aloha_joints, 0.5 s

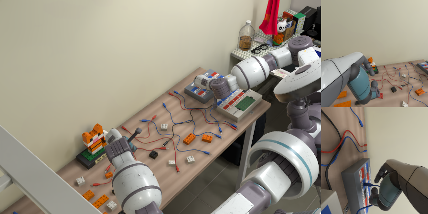R joints 109 52 -103 115 10 -88 45, 770 -330 80, 27 -77 -58, 96 26 10, 7, tips 25 39 134, 27 78 135, 9 54 93. L joints 60 91 -27 115 107 -46 30, 638 398 278, 0 -58 -82, -100 0 0, 8, tips 25 -38 133, 26 -78 135, 9 -54 93. Torso joints 422. Camera -244 1157 1560, 50 -54 -68, -74 -67 -1
[1.046, 1.596, -0.466, 2.001, 1.874, -0.803, 0.531, 0.06, 0.025, -0.038, 0.133, 0.026, -0.078, 0.135, 0.009, -0.054, 0.093, 1.910, 0.914, -1.801, 1.999, 0.178, -1.535, 0.777, 0.06, 0.025, 0.039, 0.134, 0.027, 0.078, 0.135, 0.009, 0.054, 0.093, 0.422]

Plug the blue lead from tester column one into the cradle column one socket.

[1.047, 1.598, -0.466, 2.002, 1.874, -0.803, 0.532, 0.07, 0.024, -0.037, 0.133, 0.026, -0.078, 0.136, 0.008, -0.054, 0.094, 1.959, 0.897, -1.756, 2.075, 0.274, -1.605, 0.744, 0.06, 0.024, 0.039, 0.134, 0.027, 0.079, 0.135, 0.009, 0.054, 0.093, 0.422]
